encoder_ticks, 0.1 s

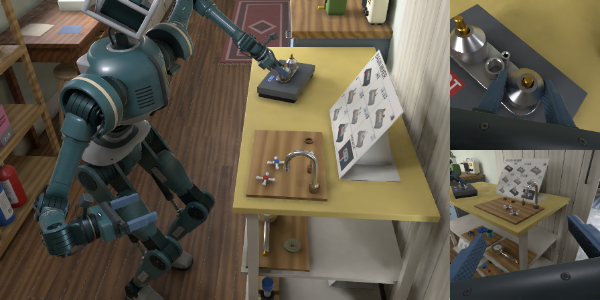R joints -14 35 51 105 124 -93 105, 333 -398 183, 52 85 -7, 84 -50 23, 110. L joints 47 116 -77 120 -147 32 82, 356 592 97, 63 39 -67, 53 -85 -1, 45. Torso joints 334. Base. Camera 899 -1010 952, -37 71 -60, 90 44 -5
1891,2442,2634,3241,3462,990,3248,110,2585,3364,1173,3416,375,2414,2986,45,334,0,0,2048

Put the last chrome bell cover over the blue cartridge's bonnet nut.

1891,2443,2634,3240,3462,989,3248,110,2594,3353,1155,3415,352,2415,3001,34,334,0,0,2048
